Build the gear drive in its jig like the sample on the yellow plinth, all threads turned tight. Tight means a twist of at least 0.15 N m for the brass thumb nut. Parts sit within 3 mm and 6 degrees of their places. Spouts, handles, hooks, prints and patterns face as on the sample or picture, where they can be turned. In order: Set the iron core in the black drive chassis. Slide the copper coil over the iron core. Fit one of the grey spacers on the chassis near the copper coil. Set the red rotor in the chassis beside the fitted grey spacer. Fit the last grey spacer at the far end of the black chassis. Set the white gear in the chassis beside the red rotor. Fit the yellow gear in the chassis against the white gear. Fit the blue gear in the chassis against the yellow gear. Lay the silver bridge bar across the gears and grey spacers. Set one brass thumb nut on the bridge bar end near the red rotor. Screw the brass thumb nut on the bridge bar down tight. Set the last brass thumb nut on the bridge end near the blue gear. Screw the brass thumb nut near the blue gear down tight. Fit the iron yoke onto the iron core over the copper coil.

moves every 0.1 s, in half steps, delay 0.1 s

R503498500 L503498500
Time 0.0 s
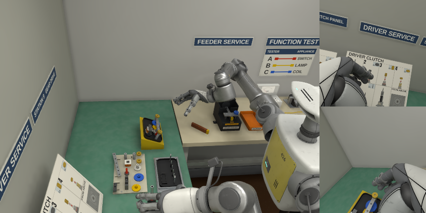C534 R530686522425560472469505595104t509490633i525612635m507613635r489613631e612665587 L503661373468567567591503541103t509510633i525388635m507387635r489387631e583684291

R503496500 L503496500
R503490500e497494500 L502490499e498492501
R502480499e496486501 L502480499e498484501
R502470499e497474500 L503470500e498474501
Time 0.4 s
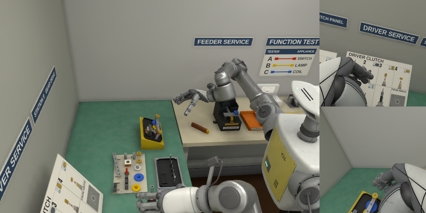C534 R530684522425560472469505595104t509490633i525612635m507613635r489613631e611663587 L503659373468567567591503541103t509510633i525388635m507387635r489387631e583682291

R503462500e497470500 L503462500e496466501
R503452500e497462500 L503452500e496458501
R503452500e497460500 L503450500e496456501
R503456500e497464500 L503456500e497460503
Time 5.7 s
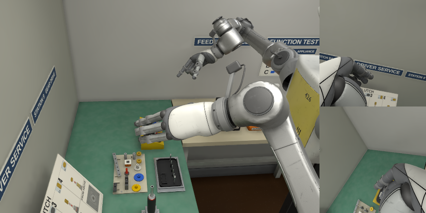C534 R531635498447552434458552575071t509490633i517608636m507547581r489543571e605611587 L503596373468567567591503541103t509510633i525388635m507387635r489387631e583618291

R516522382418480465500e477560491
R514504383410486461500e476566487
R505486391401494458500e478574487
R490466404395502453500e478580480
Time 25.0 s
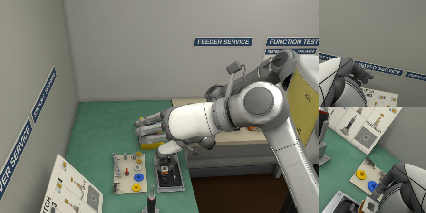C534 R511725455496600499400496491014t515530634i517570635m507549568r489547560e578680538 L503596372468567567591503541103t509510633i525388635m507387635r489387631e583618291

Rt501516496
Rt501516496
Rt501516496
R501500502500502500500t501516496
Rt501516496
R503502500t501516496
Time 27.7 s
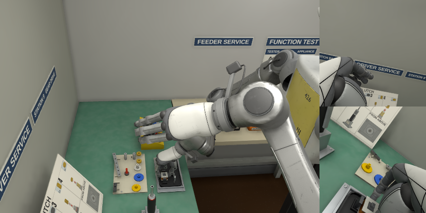C534 R511734455497600499400497492015t515528634i516571635m507549568r489547560e581683536 L503596372468567567591503541103t509510633i525388635m507387635r489387631e583618291

Ri500501500
Rt500499500i500501500
Rt500498500i500503500
Rt499497500i500503500
Ri500503500m500499503r500499502
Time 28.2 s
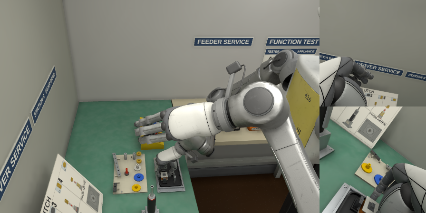C534 R511734455497600499400497492020t515526634i517574635m507549568r489547560e581683536 L503596372468567567591503541103t509510633i525388635m507387635r489387631e583618291

Rt500499500m500498507r500498506
R503496503m500498508r500497507
R503486503m500500506r500499506
R500470503t500501500i499499500m500500506r500499506e487486506
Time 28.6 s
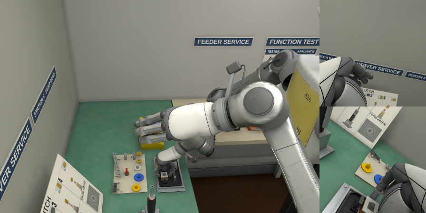C534 R511733455497600499400496492020t514525634i517576635m507547576r489544567e581683536 L503596372468567567591503541103t509510633i525388635m507387635r489387631e583618291

R491446508500498500500t501504500i500495500e475472513
R476432518500494500500i500495500e468460521
R446446538500488500500i500495500e467450533
R420472554500482500500t501503501e468444537
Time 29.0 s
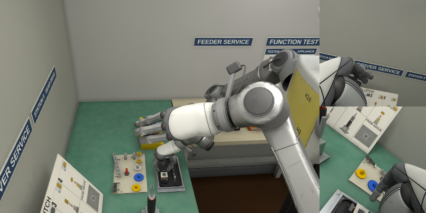C534 R507723457496600499401496489015t515528634i516572635m507547580r489544571e576675541 L503596372468567567591503541103t509510633i525388635m507387635r489387631e583618291

R406490566500478500500t500503500i500496499e470442536
R401496568500476503500t500499500i500499500e472442529
R402498567500478503500t500501500e470446520
R404500566500478503500e467448510
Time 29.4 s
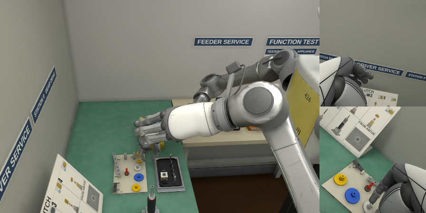C534 R487721470496600499404496474012t515530634i516569635m507547580r489544571e570663547 L503596372468567567591503541103t509510633i525388635m507387635r489387631e583618291

R408504565498478501500e463452500
R413508561498480501500e461454491
R431520548500486503500e469472482
R453528534500490503500
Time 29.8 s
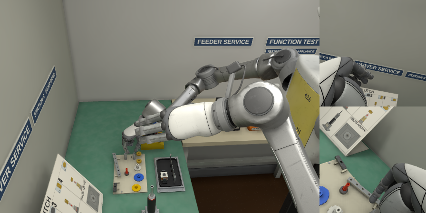C534 R468723483496600498409496460011t515531634i516570636m507547580r489544571e562654546 L503596372468567567591503541103t509510633i525388635m507387635r489387631e583618291

R479524518500494503500
R495514507
hold
hold
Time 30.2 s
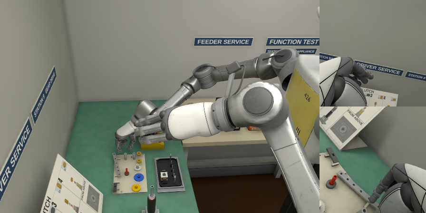C534 R464728486495600498410495456011t515531634i516570636m507547580r489544571e561655544 L503596372468567567591503541103t509510633i525388635m507387635r489387631e583618291

hold
hold
R503508500
R503516500
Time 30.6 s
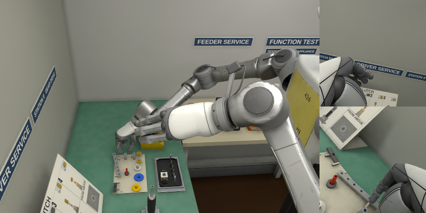C534 R464728486495600498410495457011t515531634i516570636m507547580r489544571e561655544 L503596372468567567591503541103t509510633i525388635m507387635r489387631e583618291

R503522500
R503522500t500502500i500498500
R503518500t501505500i501495500
R503512503i501494500
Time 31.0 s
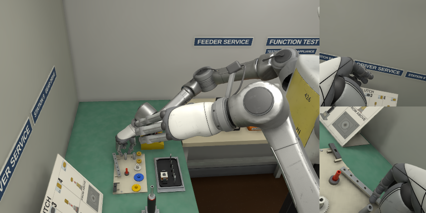C534 R464733486495600498410495456008t516533634i517568636m507547580r489544571e562658542 L503596372468567567591503541103t509510633i525388635m507387635r489387631e583618291

Rt501505500i501494500
R503500500t501504500i500495500
Rt501504500i500494500
Rt500503499i500496499
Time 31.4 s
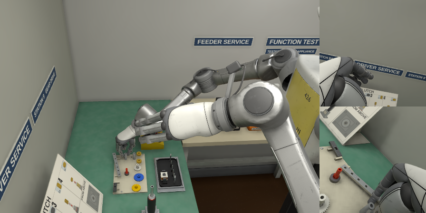C534 R464734486495600498410495457002t516537635i517563636m507547580r489544571e562658542 L503596372468567567591503541103t509510633i525388635m507387635r489387631e583618291

Rt500507498i501492497m500500497r500500497
Rt501509497i502492496
Rt501511497i502490497m500500496r500500497
Rt501511497m500500497r500500497
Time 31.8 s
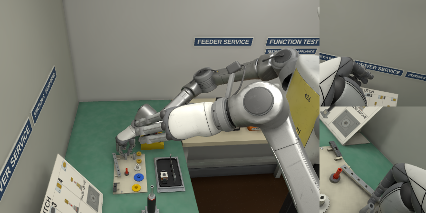C534 R464734486495600498410495457001t516538634i518562635m507547577r489544569e562658542 L503596372468567567591503541103t509510633i525388635m507387635r489387631e583618291

R503492500t501510497m500500497r500500497
R503486500t501509498m500500497r500500497
R501472502t501509497m500500497r500500497
R501464502
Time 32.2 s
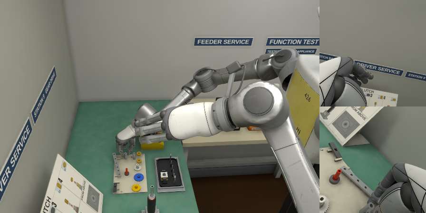C534 R464731486495600498410495456001t516537635i518562636m507547573r489544565e562657543 L503596372468567567591503541103t509510633i525388635m507387635r489387631e583618291

R501468502t501510497m500500497r500501497
R504482502
R504492502t501509498m500500497r500501498
hold
